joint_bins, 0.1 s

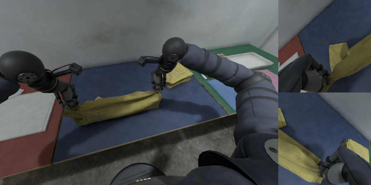R joints 70 54 -58 124 72 -102 64, 438 -209 145, -33 1 -94, 94 -3 -33, 0, tips 17 39 125, 22 52 126, 4 50 127, -13 47 121, -27 49 110. L joints 79 47 -66 123 75 -102 68, 436 156 163, -33 2 -95, -94 4 33, 0, tips 15 -39 125, 22 -52 126, 4 -53 126, -13 -47 122, -28 -49 110. Torso joints 582. Base. Camera 125 -23 530, 63 -19 -76, -29 -96 0

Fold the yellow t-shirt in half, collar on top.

128 127 127 126 129 127 127 0 128 128 128 128 128 128 128 128 128 128 128 128 128 128 128 127 129 127 129 127 129 128 0 128 128 128 128 128 128 128 128 128 128 128 128 128 128 128 128 128 128 128
